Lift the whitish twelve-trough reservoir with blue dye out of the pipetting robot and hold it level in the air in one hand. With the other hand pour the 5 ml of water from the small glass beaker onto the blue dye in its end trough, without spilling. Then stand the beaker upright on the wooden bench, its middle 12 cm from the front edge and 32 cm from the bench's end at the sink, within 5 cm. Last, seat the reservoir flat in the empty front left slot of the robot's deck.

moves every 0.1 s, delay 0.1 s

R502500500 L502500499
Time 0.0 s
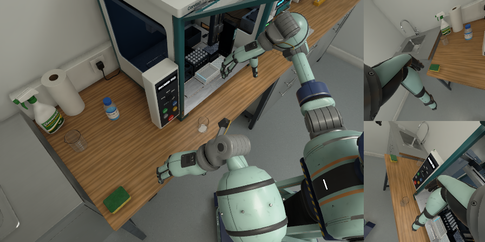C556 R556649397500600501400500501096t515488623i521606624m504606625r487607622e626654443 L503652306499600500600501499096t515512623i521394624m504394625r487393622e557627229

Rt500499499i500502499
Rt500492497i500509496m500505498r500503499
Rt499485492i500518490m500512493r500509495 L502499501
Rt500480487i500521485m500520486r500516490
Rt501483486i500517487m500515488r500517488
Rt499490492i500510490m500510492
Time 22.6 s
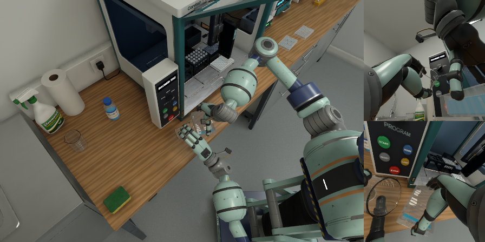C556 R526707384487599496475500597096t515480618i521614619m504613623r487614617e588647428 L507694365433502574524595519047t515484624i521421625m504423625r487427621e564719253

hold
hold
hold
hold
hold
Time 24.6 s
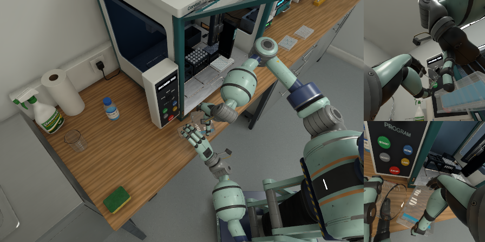C556 R526708384487599496475500597096t515479618i521614619m504613623r487614617e588647428 L511696367433498574514598515047t515484624i521421626m504423625r487427621e562716254

L512503505497500510500e499497506
L510502504497500509500e500499506
Rt498517505m501488502r501497501 L506500502498500509500e500498504
L505500501498501508500
L504499500498500507500
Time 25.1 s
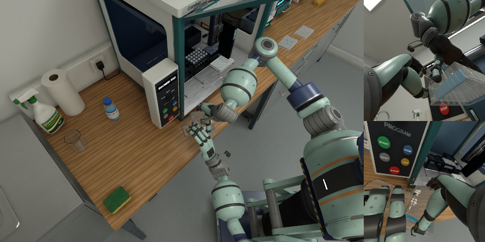C556 R526708384487599496475500597096t515479618i521614619m504613623r487614617e588647428 L515697369434490575497599511047t515484624i521421626m504423625r487427621e562716255

L504498500498500507500
L504498500498500506500
L503498500499500504500
L502499500499500503500
L502499500499500503500
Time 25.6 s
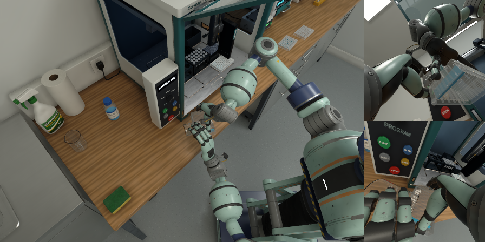C556 R526708384487599496475500597096t515479618i521614619m504613623r487614617e588647428 L516697369435486575488599509047t515484624i521421626m504423625r487427621e561714255

L502498500499500503500
L503498500499500503500
L503498500499500504500
L502499500499500504500
L502498500499500503500
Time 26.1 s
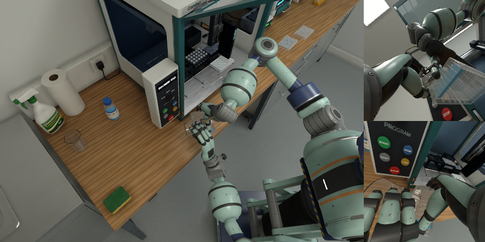C556 R526708384487599496475500597096t515479618i521614619m504613623r487614617e588647428 L516696369436483575482598507047t515484624i521421626m504423625r487427621e560713256

L503498500499500503500
L503498500499500503500
L502499499499500503500
L502498500499500503500
L502498500499500504500
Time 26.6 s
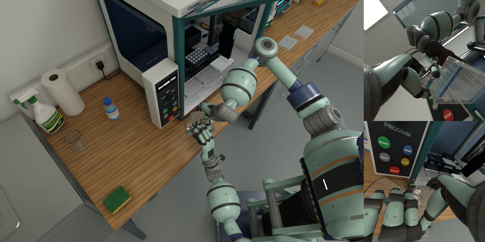C556 R526708384487599496475500597096t515479618i521614619m504613623r487614617e588647428 L516696369437481575477597505047t515484624i521421626m504423625r487427621e559712255

L503498500500500504500
L503499500500500503500
L503499500499500504500
L502498500498500505500
L502497499498500507500e499497505
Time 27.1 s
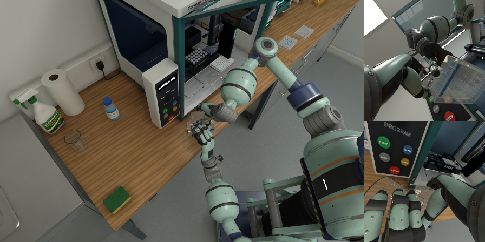C556 R526708384487599496475500597096t515479618i521614619m504613623r487614617e588647428 L517696369439477576469595504047t515484624i521421626m504423625r487427621e558710256

L502497499497500509500
L501498500497500510500e499496506
Rt500517505i500495502 L501497500498500510500e501499507
L502498500498500508500
L502498500498500505500
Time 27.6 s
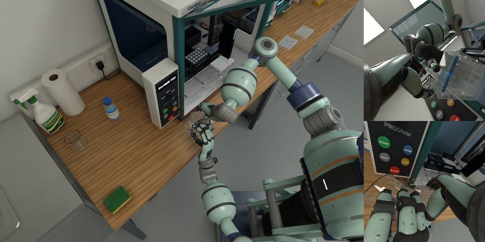C556 R526708384487599496475500597096t515479618i521614619m504613623r487614617e588647428 L517695369443471577454589500047t515484624i521421626m504423625r487427621e558710256

L502498499499500503500
hold
hold
hold
hold
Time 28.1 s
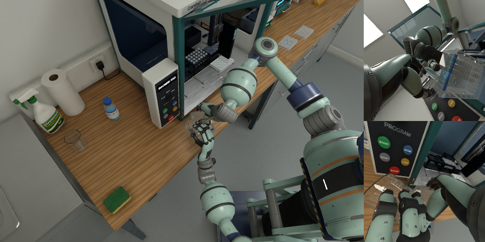C556 R526708384487599496475500597096t516479618i521614619m504613623r487614617e588647428 L517694369444470577452588499047t515484624i521421626m504423625r487427621e558709256

hold
Lt502478495i499513498m500508498r501502500
hold
hold
hold
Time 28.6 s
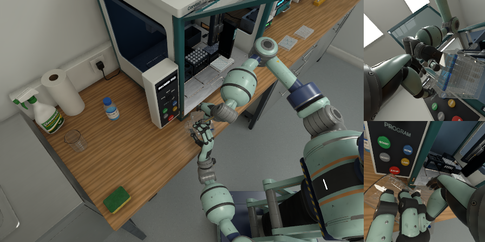C556 R526708384487599496475500597096t516479618i521614619m504613623r487614617e588647428 L517694369444470577452588499047t516484624i521421625m504423625r488427622e558709256

Rt498517505
hold
hold
hold
hold
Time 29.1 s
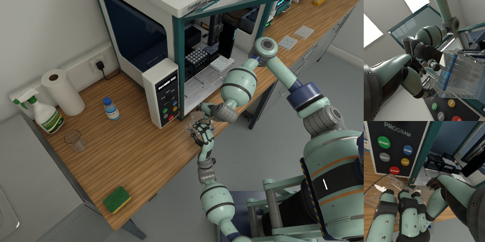C556 R526708384487599496475500597096t515479618i521614619m504613623r487614617e588647428 L517694369444470577452588499047t516484624i521421625m504423625r488427622e558709256

hold
L501499500501500498500
L501500500501500495500
L501501500502500490500
L501502499504500486500
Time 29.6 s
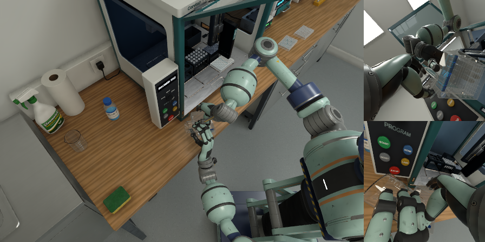C556 R526708384487599496475500597096t515479618i521614619m504613623r487614617e588647428 L517695369442473577459591501047t516484624i521421625m504423625r488427622e559710256

L501503499505500484500
L500503498505500482500
L498502498505500481500
L497500498505500482500
L495498497505500482500
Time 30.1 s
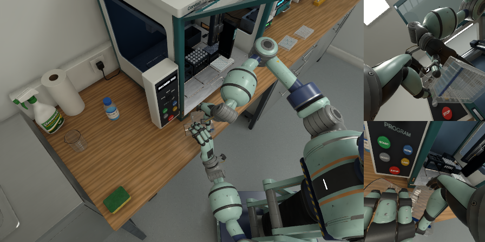C556 R526708384487599496475500597096t515479618i521614619m504613623r487614617e588647428 L515697369435486575490599509047t516484624i521421625m504423625r488427622e563718255

L494497497505500481500e501502501
L493496496505500481500t500478495e497496500
L493495496505500482500e494491500
L494496494505500482500e494491498
L496496493505500482500e497497497
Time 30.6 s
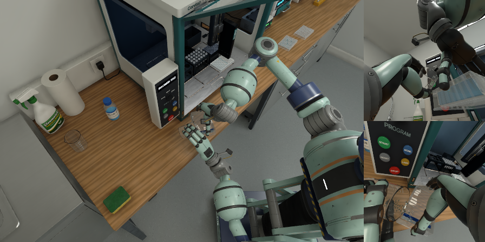C556 R526707384487599496475500597096t515479618i521614619m504613623r487614617e587647428 L510696367434503575524595518047t516484624i521421625m504423625r488427622e563717254

R502500503500501500500 L498496491505500481500e498500495
R503499508500502500500 L500497489505500481500e499500493
R505499515500504500500 L501496487505499482500e500500492
R506500522500507500500 L501497487505499482500e501502493
R507501529500509500500 L499499488505499481500e501503494
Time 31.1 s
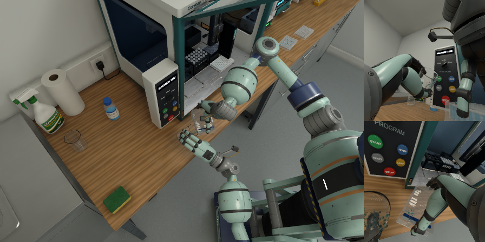C556 R527708389487599497481500598096t515479618i521614619m504613623r487614617e591648431 L509696361437518576555579526047t515484624i521421625m504423625r488427622e563718250

R507501534501510500500 L495503489505499482500e501502496
R508500537501511500500 L487509490506498483500e502502500
R509501537501511500500 L477516492506496483500e502502505
R509501536500511500500t497517505i500496502m500487503 L467524495506494483500e501501511
R508501537500511500500 L461530496506493484500e500498515
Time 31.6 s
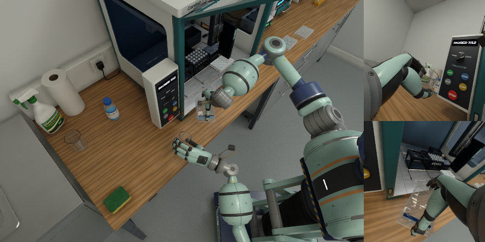C556 R530709408487599500500500600096t515479618i521614619m504613623r487614617e602653437 L499703356441531575575554537047t515484624i521421625m504423625r488427622e564720251

R508501537501511500500 L459533496506492484500e492487515
R508501536501511500500 L459532496506492484500e485475515
R506502535501512500500 L459531496506492485500e482469517
R503501533501512500500 L461529496506493486500e484468520
R500502530500512500500 L469525496504494488500e489474520
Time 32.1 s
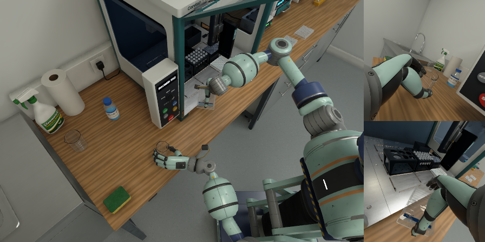C556 R532710427487599504521499598096t514479618i521614619m504613623r487614617e609657440 L476721355442539571581527552047t515484624i521421625m504423625r488427622e558710258

R495502526500512500500 L479518497503496492500e495482518
R491503523501513500500 L491513498501498496500e499491515
R487503520501513500500t500517505 L498508498500499498500
R485503519501513500500 L501505499
R484503518501513500500 L502503500
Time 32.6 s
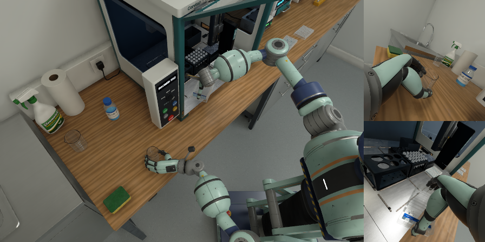C556 R526712439489599507543499590096t515479618i521614619m504613623r487614617e603656438 L470728354442542570581519556047t516484624i521421625m504423625r488427622e557705262

R485503519501514501500
R485504519500514501500
R485504518500513500500
R486504517501512500500
R488505515501510500500
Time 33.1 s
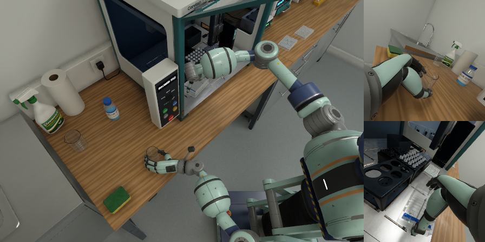C556 R518714449491599510564498577096t515479618i521614619m504613623r487614617e590655432 L470728354442542570581519556047t516484624i521421625m504423625r488427622e557705262

R492506512500508500500
R496506507500505500500
R499505504501503501500
R500503502 Lt499478496
R501502501
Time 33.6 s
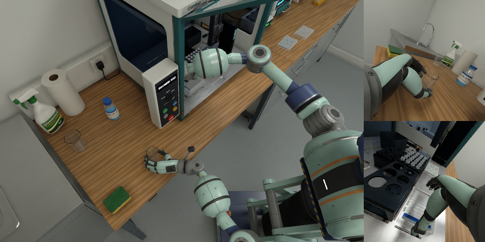C556 R514718453491599511571498571096t515479618i521614619m504613623r487614617e585657429 L470728354442542570581519556047t516484624i521421625m504423625r488427622e557705262

hold
Ri500496501m501487502r500496502
hold
hold
L502502500
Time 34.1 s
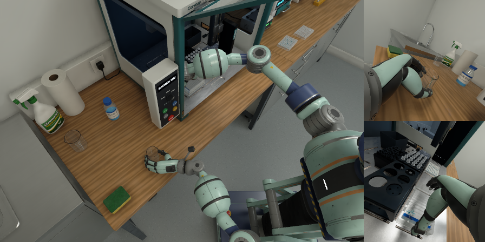C556 R514718453491599512570498571096t515479618i521614619m504613623r487614618e585657429 L470728354442542570581519556047t516484624i521421625m504423625r488427622e557705262

Rt498517505r500495502
hold
hold
Lt498478495i500512498
hold
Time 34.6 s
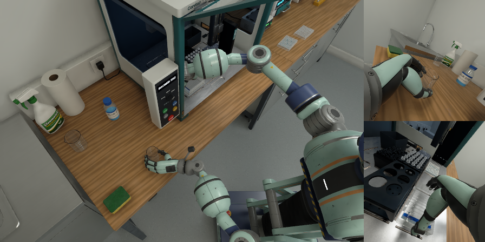C556 R514718453491599512570498571096t515479618i521614619m504613623r487613618e585657429 L470728354442542570581519556047t516484624i521421625m504423625r488427622e557705262

hold
hold
hold
hold
hold
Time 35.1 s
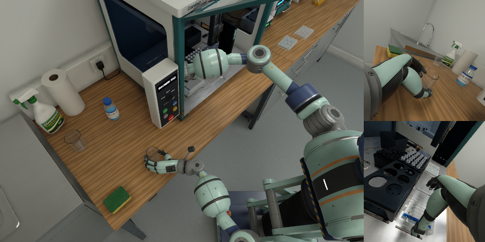C556 R514718453491599512570498571096t515479618i521614619m504613623r487613618e585657429 L470728354442542570581519556047t516484624i521420625m504423625r488427622e557705262

hold
L502499499
hold
hold
hold
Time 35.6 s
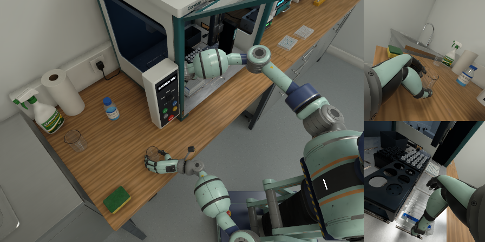C556 R514718453491599512570498571096t515479618i521614619m504613623r487613618e585657429 L470728354442542570581519556047t516484624i521421625m504423625r488427622e557705262

L502498499
hold
hold
hold
Lt499480496i500511499m500506499
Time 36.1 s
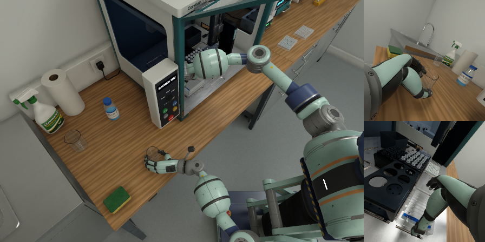C556 R514718453491599512570498571096t515479618i521614619m504613623r487613618e585657429 L470728354442542570581519556047t515484624i521421625m504423625r488427622e557705261

Lt499491499i500505500m500503500r500501500
Lt500501500i500499500m501500500r500499500
Lm500499500
Li500499500r500499500
Lt499500500i500499500m500499500r500499500
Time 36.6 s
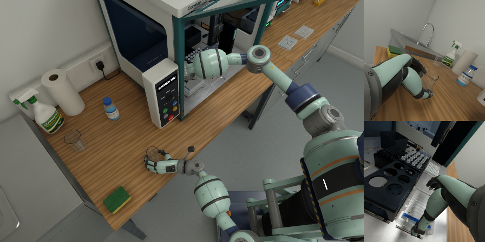C556 R514718453491599512570498571096t515479618i521614619m504613623r487613618e585657429 L470728354442542570581519556051t516486624i522419625m504422625r488426622e557705261

Lt500501500i500498500m500498500r500498500
Lt500506500i500494500m500494500r500493500
Lt500510500i500492500m500491500r500487500
Rt497518505r501496501 Lt500511500i500490500m500489500r500485500
Lt500511500i499490500m500489500r500485500
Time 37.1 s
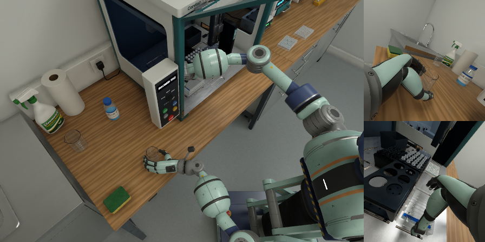C556 R514718453491599512570498571096t515479618i521614619m504613623r487613618e585657429 L470728354442542570581519556068t515495624i522411625m504413626r488414622e557705261

Lt500510500i499489500m500489500r500487500
Li500493500
Li500498500
hold
hold
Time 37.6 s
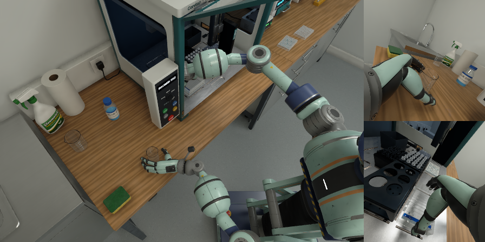C556 R514718453491599512570498571096t515479618i521614619m504613623r488613618e585657429 L470728354442542570581519556088t515505624i521401626m504402626r488401622e557705261

hold
hold
hold
L503500499
Rt498518505i500496502m500487503r500497501 L503501499
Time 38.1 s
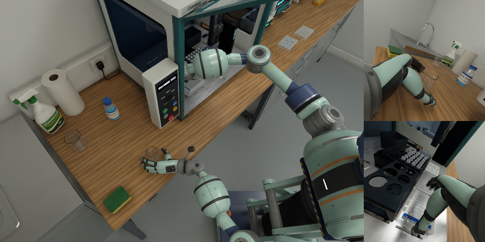C556 R514718453491599512570498571096t515479618i521614619m504613623r488613618e585657429 L470728354442542570581519556088t515505624i521402626m504402626r488401622e557706261

L506499496
R502499499499500499500 L510494491
L514488485
R502500498498500499500 L517483481
R502500498498500499500 L518476480e495495474
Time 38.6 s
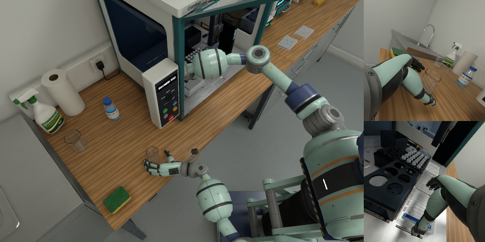C556 R514718453492599510570498571096t515480618i521614619m504613623r487614618e584657428 L475725348442542570581519556088t515505624i521402626m504402626r488401622e556707253

R502500499497500499500 L518469480e493490475
R501500499497500500500 L517463482e493487478
R501501499497500500500 L515460484e494487481
R502500499498500499500 L512466487e495488487
R502500499 L509476491
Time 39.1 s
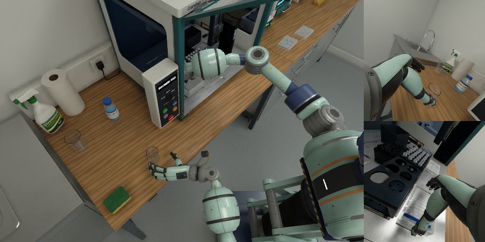C556 R514719452494600505570501571096t515480618i521614619m504613623r487614618e583658428 L483707339442542570581519556088t515505624i521402626m504402626r488401622e553701240

R502499499 L505486496
Rt499517505 L503495499
hold
hold
hold
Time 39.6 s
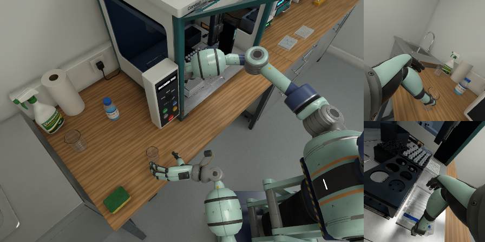C556 R514719452494600505570501571096t515479618i521614619m504613623r487614618e583658427 L484704338442542570581519556088t515505624i521402626m504402626r488401622e553700239

hold
R502501499
R502503499
R503504500
R503503500
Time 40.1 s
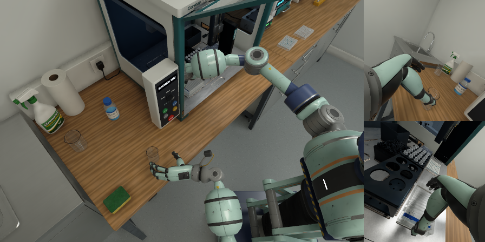C556 R513721452494600505570501571096t515479618i521614619m504613623r487614618e583658427 L484704338442542570581519556088t515505624i521402626m504402626r488401622e553700239

R503499499
hold
R502499500
hold
hold
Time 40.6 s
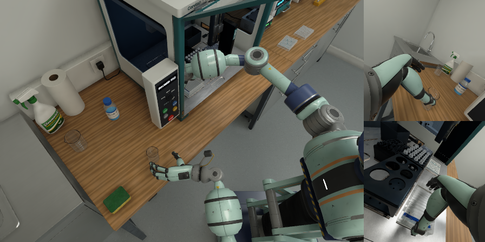C556 R513721452494600505570501571096t515479618i521614619m504613623r487614618e583658427 L484704338442542570581519556088t515505624i521402626m504402626r488401622e553700239

hold
R503499500
R502500503
R502500505
R502500506
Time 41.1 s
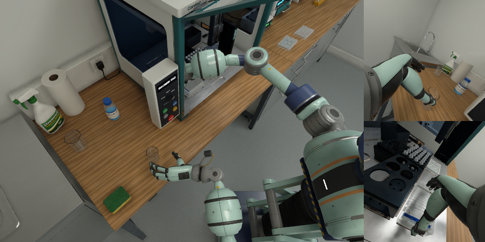C556 R513721453494600505570501571096t515479618i521614619m504613623r487614618e583658427 L484704338442542570581519556088t515505624i521402626m504402626r488401622e553700239

R502501505
R502502503501501500500
R502503502503500501500
R502505502504500501500
R502505502503500501500t501518505m501487502
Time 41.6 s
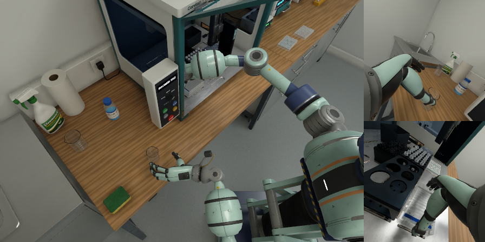C556 R513721454494599508571499571096t514479618i520614619m503613623r487614618e583659427 L484704338442542570581519556088t515505624i521402626m504402626r488401622e553700239

R503506502502500501500
R503506502
R502505500
R502504499 L501500501
hold
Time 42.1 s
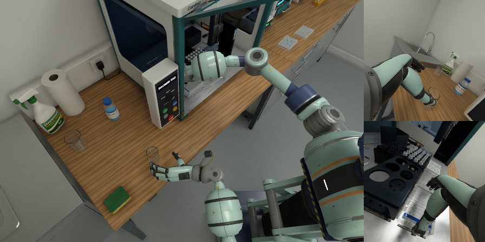C556 R513722453493599510571498571096t515480618i521615619m504613623r487614617e583659428 L484704338442542570581519556088t515505624i521402626m504402626r488401622e553700239

hold
hold
R502504500
hold
R502500500500500500500
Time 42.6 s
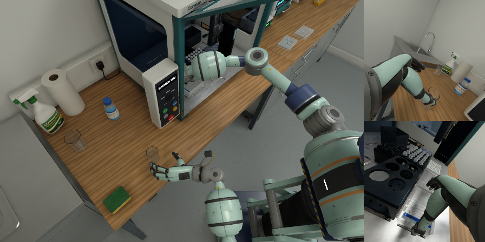C556 R513722453492599510570498571096t515480618i521615619m504613623r488614617e583659428 L484704338442542570581519556088t515505624i521402626m504402626r488401622e553700239

hold
hold
hold
R502499499 L501499500
hold
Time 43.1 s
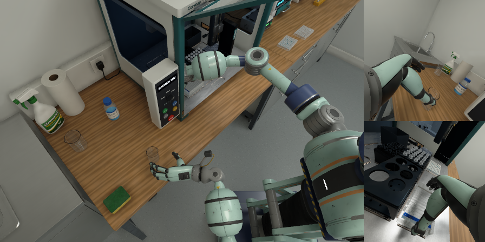C556 R513722453492599510570498571096t516480618i521615619m504613623r487614617e584659428 L484704338442542570581519556088t515505624i521402626m504402626r488401622e553700239

hold
hold
R502499499
hold
hold
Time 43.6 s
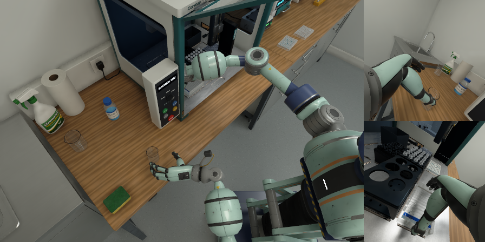C556 R513722453492599510570498571096t516480618i521615619m504613623r488614617e584659428 L484704338442542570581519556088t515505624i521402626m504402626r488401622e553700239

hold
hold
R502500499t499508503i500497501m501493502r500498501
R502503500t499500500i500499500m500500501r500499500
R502504500t500499500i500501500m500501500r500501500
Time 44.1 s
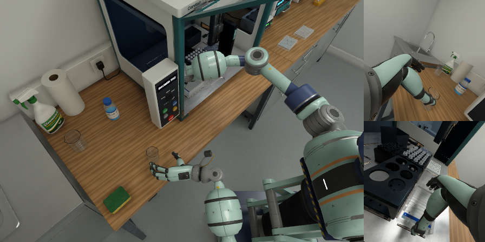C556 R513722453492599510570498571096t516479618i521615618m504614623r488615617e584659428 L484704338442542570581519556088t515505624i521402626m504402626r488401622e553700239

Rt499499499i500501499m500500499r500501499
Rt498499499i500501499m500500498r500501499
Rt499499499i500501499m500501499r500501499
Rt503496497i500505496m500505496r500505497
Rt500491493i500509493m500510491r500508494
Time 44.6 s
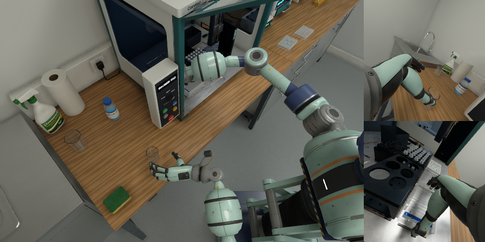C556 R513723453493599510570498571096t515477617i521618616m504617621r488617615e583659428 L484704338442542570581519556088t515505624i521402626m504402626r488401622e553700239

Rt499490492r500508494
Rt498495496i500505497
Ri500501500
Ri500499501m500499500r500501499
Ri500498501m500499500
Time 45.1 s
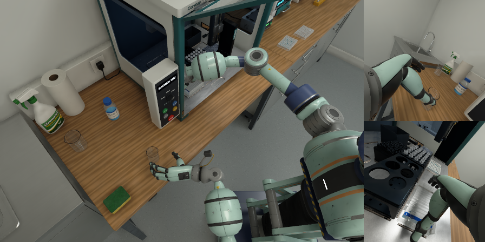C556 R513723453493599510570498571096t515468611i521626611m504626612r487625609e583659428 L484704338442542570581519556088t515505624i521402626m504402626r488401622e553700239

hold
hold
R502498500
hold
hold
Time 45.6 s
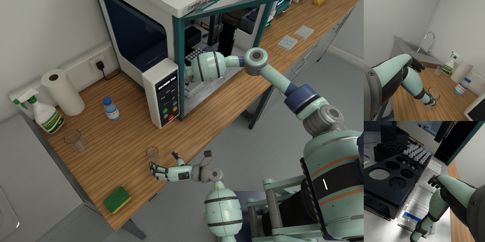C556 R513723453493599510570498571096t515469611i521624611m504625612r487626609e583659428 L484704338442542570581519556088t515505624i521402626m504402626r488401622e553700239

R502497500
R502494500
R504489498
R506484497
R511479493
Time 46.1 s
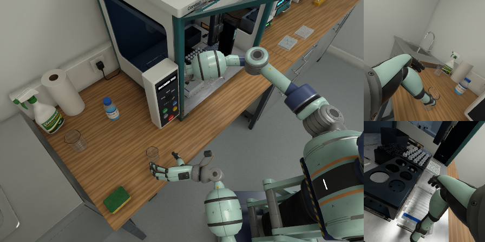C556 R514719453492599510570498571096t515469611i521624611m504625612r487626609e584658428 L483704338442542570581519556088t515505624i521402626m504402626r488401622e553700239

R518475488
R524473483
R529473479
R531474477e509486503
R530475478e507476499
